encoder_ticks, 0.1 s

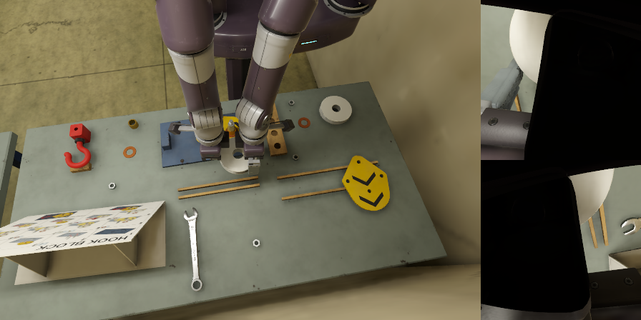R joints 4 24 53 100 -8 3 -78, 333 -210 122, -1 -1 -100, 99 -13 -1, 0. L joints -46 56 9 97 -2 19 -49, 348 -101 121, 0 2 -100, -99 12 0, 94. Torso joints 894. Base. Camera 657 -181 816, -39 6 -92, 15 99 0
2091,2318,2652,3189,1958,2088,1156,0,1529,2689,2146,3146,2024,2268,1487,94,894,0,0,2048

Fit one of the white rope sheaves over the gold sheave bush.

2082,2342,2611,3215,2029,2075,1094,0,1524,2689,2143,3142,2041,2261,1469,94,894,-8,0,2048
